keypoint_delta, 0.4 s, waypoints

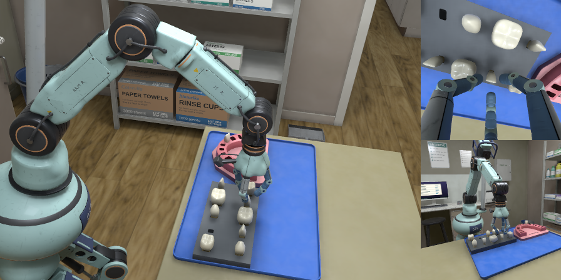R 144 822 884, 1 100 0, 39 0 92, 33, tips 0 -24 147, 21 13 146, -21 12 146. Base. Camera 905, 3 59 81, 100 -5 0

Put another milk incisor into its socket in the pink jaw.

R501526501504499512493500488t500508500i494496500m506497500 B500500500
